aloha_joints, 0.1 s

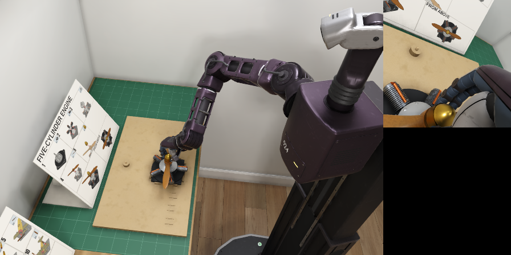R joints 42 63 -94 105 14 -72 128, 379 -346 107, 1 0 -100, 58 -81 1, 22, tips 14 20 104, 20 56 106, 5 55 105, -8 36 47, -19 35 43. Torso joints 870. Base. Camera 549 476 1179, -20 -65 -73, -97 24 5
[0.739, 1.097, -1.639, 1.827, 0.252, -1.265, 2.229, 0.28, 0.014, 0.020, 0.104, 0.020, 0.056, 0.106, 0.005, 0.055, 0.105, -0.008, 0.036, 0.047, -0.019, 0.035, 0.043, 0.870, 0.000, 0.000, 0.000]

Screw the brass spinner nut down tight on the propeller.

[0.740, 1.096, -1.638, 1.830, 0.252, -1.269, 2.229, 0.09, 0.013, 0.029, 0.102, 0.019, 0.050, 0.104, 0.005, 0.052, 0.104, -0.008, 0.036, 0.047, -0.018, 0.035, 0.043, 0.870, 0.000, 0.000, 0.000]
